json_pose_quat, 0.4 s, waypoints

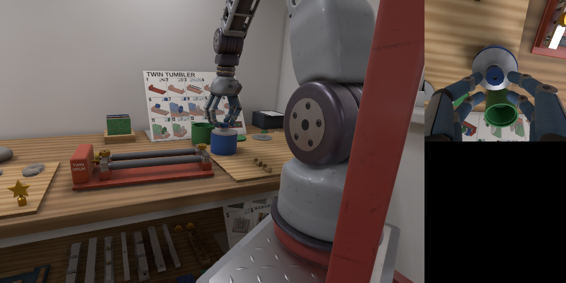R 708 -261 113, 6 -2 -100, 38 92 0, 39, tips 18 -27 147, 18 27 147, -18 26 146, -18 -26 146. Base. Camera 205 420 290, 60 -75 -28, -78 -63 3
{"arm": {"position": [0.708, -0.261, 0.113], "rotation": [0.033, 0.196, 0.980, -0.004], "gripper": 0.039, "thumb": [0.018, -0.027, 0.147], "index": [0.018, 0.027, 0.147], "middle": [-0.018, 0.026, 0.146], "ring": [-0.018, -0.026, 0.146]}, "base": [0.000, 0.000, 0.000]}

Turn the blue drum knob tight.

{"arm": {"position": [0.707, -0.247, 0.112], "rotation": [0.031, -0.236, 0.971, 0.009], "thumb": [0.018, -0.028, 0.147], "middle": [-0.018, 0.027, 0.146]}}
